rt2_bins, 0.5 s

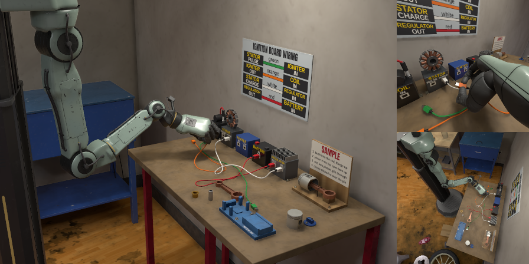R 602 201 61, 51 38 -77, 77 -60 21, 1, tips 22 41 128, 25 68 131, 8 54 75, -13 52 67. Base. Camera 217 -1505 734, 18 92 -35, 98 -19 0

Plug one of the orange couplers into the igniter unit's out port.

0 154 86 123 131 150 70 255 128 128 129 128 128 129 128 128 128 128 128 128 128 128 128
